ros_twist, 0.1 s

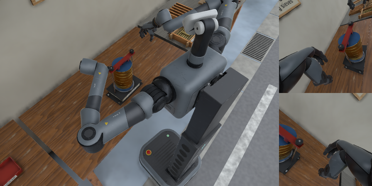R 534 -176 370, 0 -1 -100, 98 20 0, 47, tips 17 15 123, 26 79 124, 6 78 124, -15 78 121. L 481 267 367, 0 -1 -100, -90 44 0, 47, tips 17 -15 123, 26 -78 125, 6 -79 125, -15 -78 121. Base. Camera -255 582 1274, 43 -38 -82, -66 -75 0

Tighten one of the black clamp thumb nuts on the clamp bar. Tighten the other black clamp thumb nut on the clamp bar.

finished: true
